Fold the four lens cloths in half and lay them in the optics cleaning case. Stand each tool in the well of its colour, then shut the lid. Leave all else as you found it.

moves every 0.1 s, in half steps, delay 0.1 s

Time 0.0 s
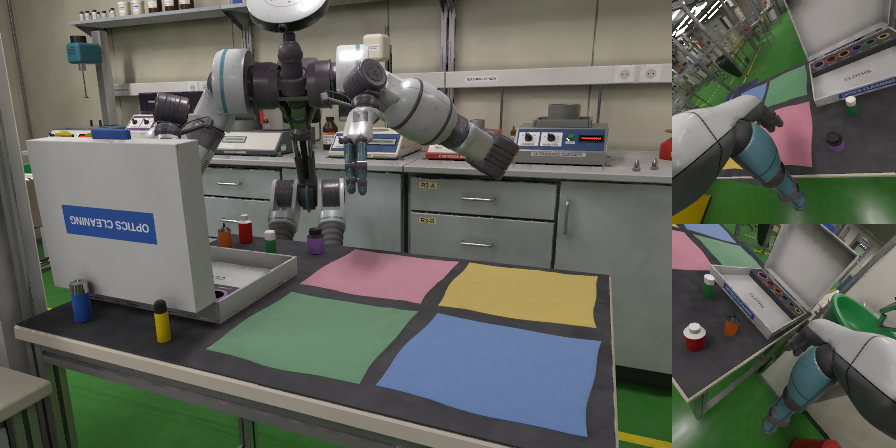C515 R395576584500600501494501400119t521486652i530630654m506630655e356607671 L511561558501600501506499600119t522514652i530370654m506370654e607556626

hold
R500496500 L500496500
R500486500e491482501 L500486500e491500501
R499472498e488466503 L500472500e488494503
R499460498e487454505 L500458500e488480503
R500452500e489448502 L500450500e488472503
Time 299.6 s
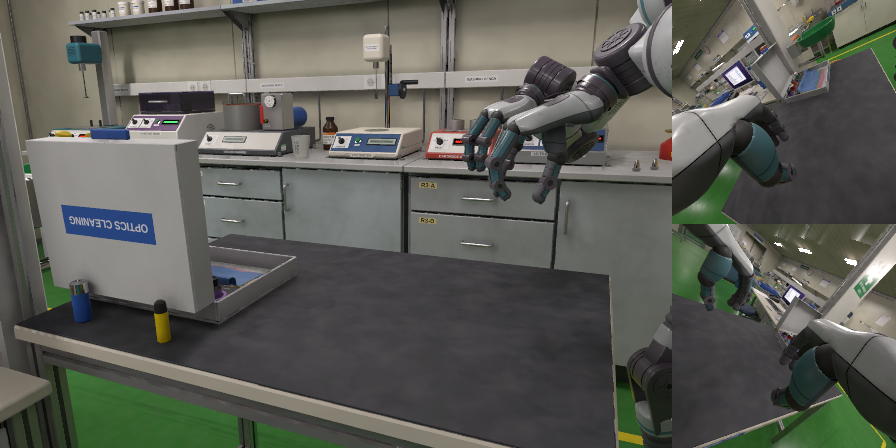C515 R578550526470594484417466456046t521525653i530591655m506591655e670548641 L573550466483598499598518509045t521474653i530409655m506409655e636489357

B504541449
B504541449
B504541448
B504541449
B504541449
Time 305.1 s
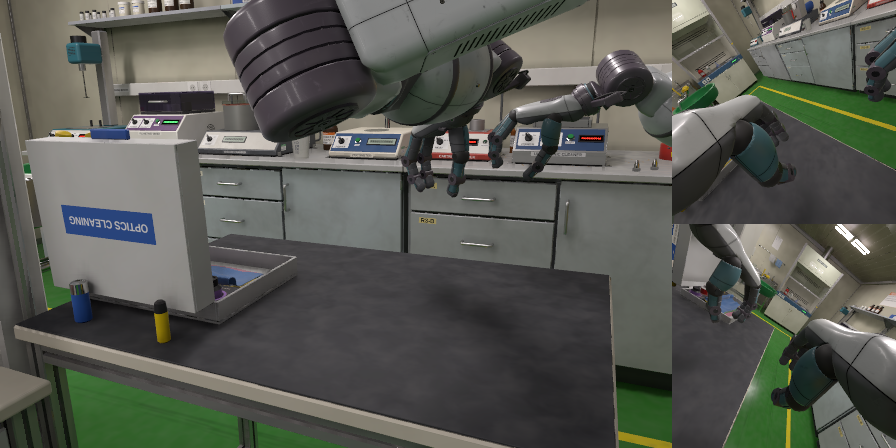C515 R590550527469594515416466541046t521525653i530591655m506591655e737548519 L547553501505599511561506421045t521474653i530409655m506409655e491503380

L511506507500504488500e516536488
L510502508502504487500e518536487
L509506507502504487500e519538484
L506504506502502487500e520540483
L504502507502502487500e524538481
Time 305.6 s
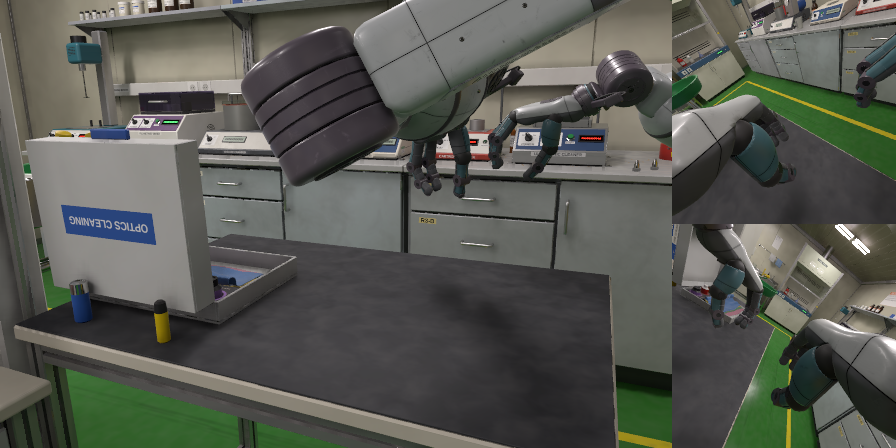C515 R591551527469594515416466541046t521525653i530591655m506591655e737548519 L550555503516598511559499419045t521474653i530409655m506409655e496512377

L502504503502502487500e524540479
L499502503504502486500e525540476
L497506499504500486500e529540474
L493502500504500486500e529538471
L489504497504500486500e531538470
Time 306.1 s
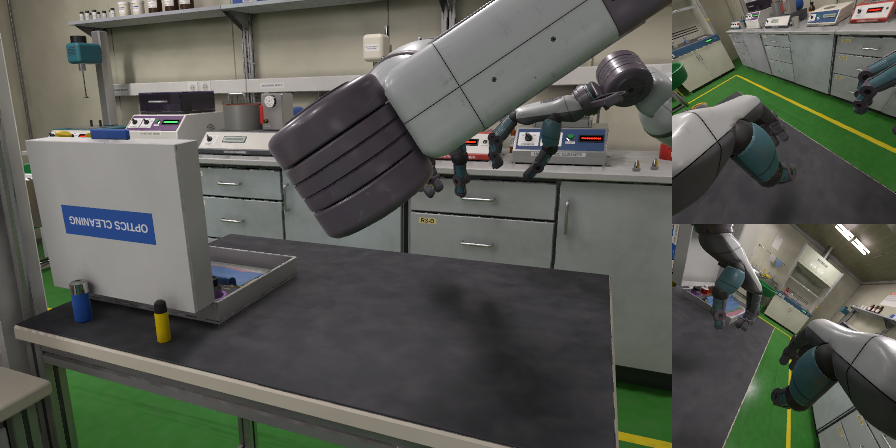C515 R591550527469594515416466541046t521525653i530591655m506591655e737548519 L550555504529595513557494418045t521474653i530409655m506409655e502523371

L485508495504498486500e533538466
L482506492506498487500e534536464
L478504490506498487500e538534461
L475510485505496485500e539534460
L471504482506494487500e538530459
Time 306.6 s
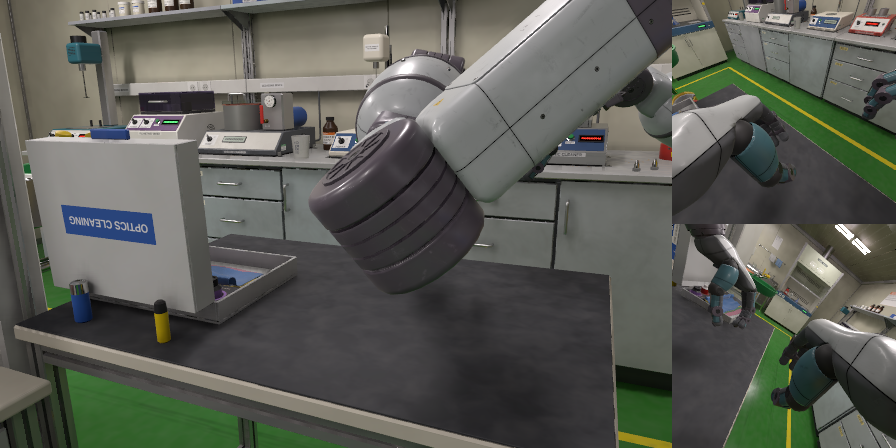C515 R591550527469594515416466541046t521525653i530591655m506591655e737548519 L546556502541590517557490418045t521474653i530409655m506409655e511533362

L468512477505494488500e542530457
L464510475506494490500e543528456
L459508471506494490500e542522454
L457512467506492490500e543520451
L454512462507492491500e545518450
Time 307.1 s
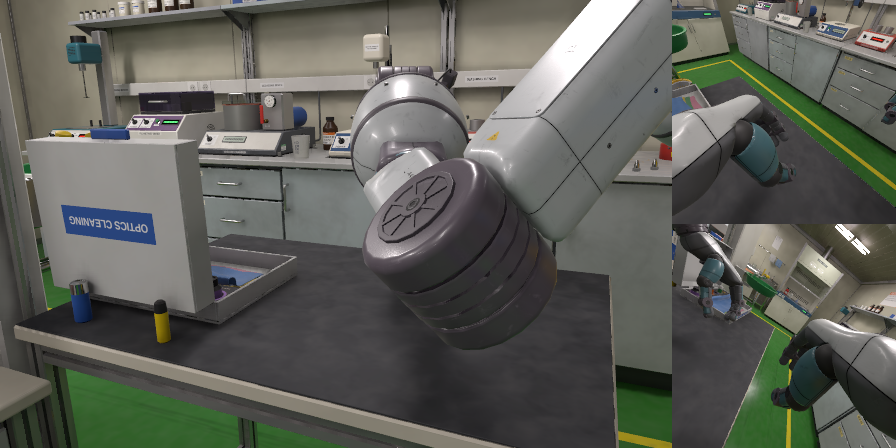C515 R591550527469594515416466541046t521525653i530591655m506591655e737548519 L538558496549584523559487420045t521474653i530409655m506409655e522540351

L454514458506490494500e547516449
L452514454506490494500e545512450
L450512451506490494500e545508450
L447514445504490495500e545504450
L447512441504488495500e545502450
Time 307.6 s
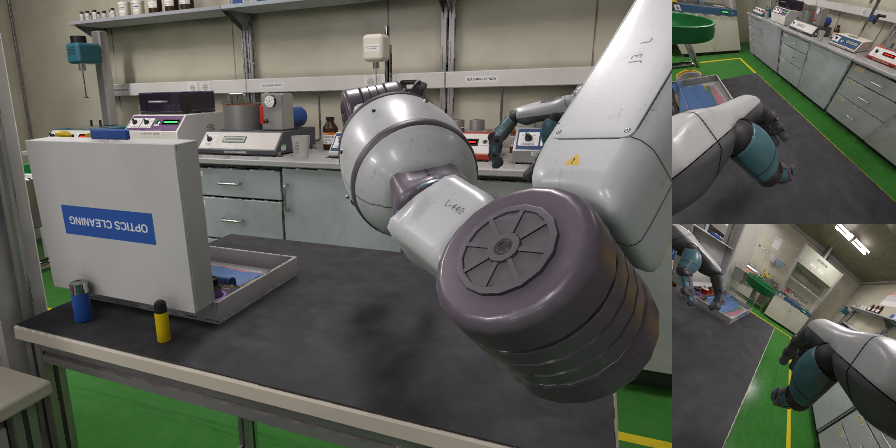C515 R591550527469594515416466541046t521525653i530591655m506591655e737548519 L524561484552578533566488425045t521474653i530409655m506409655e534543337

L447512438505488497500e544498448
L450514435503488498500e544496448
L449508433502488499500e541492452
L448510428502488499500e542490454
L450508427503488501500
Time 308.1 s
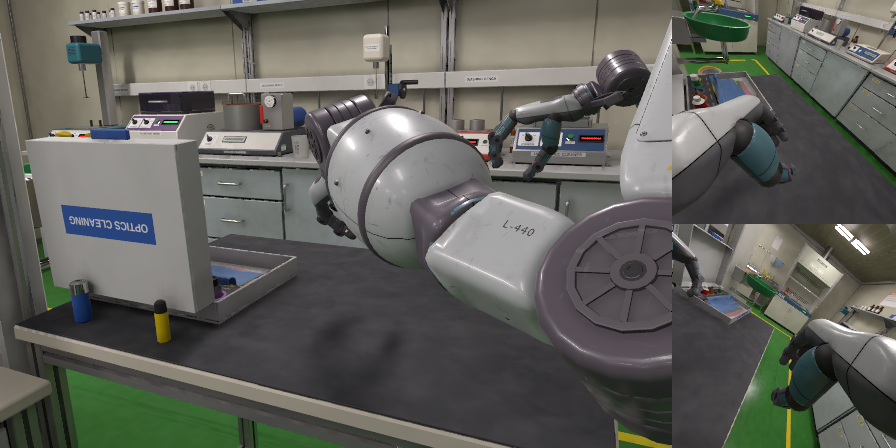C515 R591550527469594515416466541046t521525653i530591655m506591655e737548519 L510564467550576542573489433045t521474653i530409655m506409655e546542323

L452508426501488502500
L454504427499488503500
L456502426500488504500
L459500427500490504500
L462500427500490504500e533478462
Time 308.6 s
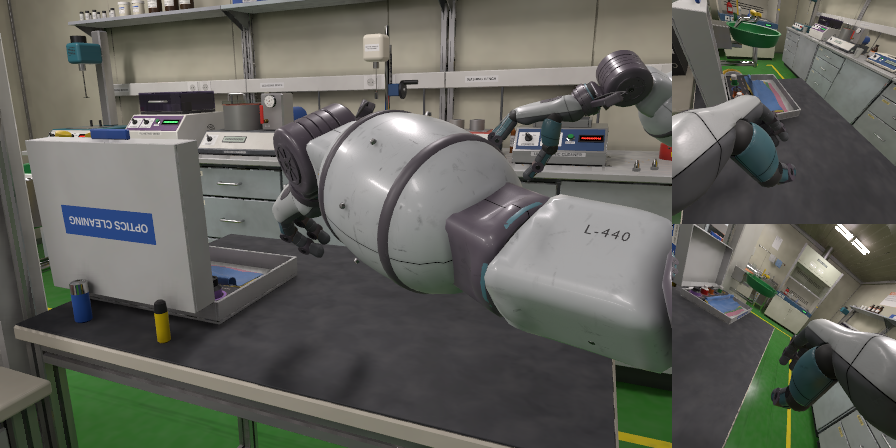C515 R591550527469594515416466541046t521525653i530591655m506591655e737548519 L497565447543576549580492441045t521474653i530409655m506409655e557538311

L463498429500490504500e529474462
L465496430498490504500e528476465
L469494432498490504500e528478469
L471492436499492505500e525476471
L474492441499492505500e523476472
